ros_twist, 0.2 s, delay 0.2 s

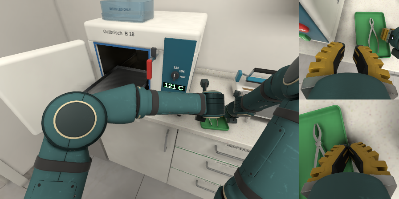R 386 -594 22, 48 -36 -80, -59 -81 0, 0. L 396 -402 133, 57 -45 -69, -65 -76 -5, 19. Camera 88 -35 525, 71 -32 -63, -41 -91 0

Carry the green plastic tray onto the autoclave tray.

right_twist: {linear: {x: -0.017, y: 0.020, z: 0.005}, angular: {x: 0.00, y: -0.01, z: -0.06}}
right_gripper: {position: 0.000}
left_twist: {linear: {x: 0.068, y: -0.096, z: -0.073}, angular: {x: -0.02, y: 0.07, z: -0.09}}
left_gripper: {position: 0.017}
